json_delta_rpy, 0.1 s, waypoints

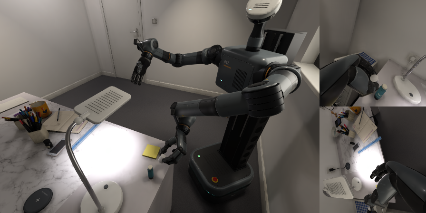R 630 -152 342, 38 90 -21, 38 -36 -85, 50, tips 16 13 124, 27 79 125, 6 80 124, -16 80 121. L 606 209 114, 85 7 -52, 8 -100 0, 17, tips 17 -30 123, 25 -64 125, 6 -62 125, -14 -43 56. Camera 747 588 647, -26 -79 -56, -95 33 -2

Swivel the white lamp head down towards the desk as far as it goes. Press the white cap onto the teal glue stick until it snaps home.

{"right": {"position": {"x": 1.6, "y": 0.3, "z": -1.0}, "rotation": {"roll": 0.0, "pitch": 0.1, "yaw": 0.0}, "thumb": {"thumb_x": 0.0, "thumb_y": 0.7, "thumb_z": 0.0}, "index": {"index_x": -0.3, "index_y": 0.2, "index_z": 0.0}, "middle": {"middle_x": 0.0, "middle_y": -0.6, "middle_z": -0.1}, "ring": {"ring_x": -0.2, "ring_y": 0.9, "ring_z": 0.0}}, "left": {"position": {"x": 24.2, "y": 0.5, "z": -10.0}, "rotation": {"roll": -0.7, "pitch": 0.6, "yaw": -0.3}, "grip": 0.03, "thumb": {"thumb_x": 3.9, "thumb_y": -28.3, "thumb_z": -11.1}, "index": {"index_x": -1.0, "index_y": 16.2, "index_z": -5.3}, "middle": {"middle_x": 0.0, "middle_y": 15.0, "middle_z": -7.0}, "ring": {"ring_x": 0.2, "ring_y": 0.7, "ring_z": 0.6}}}
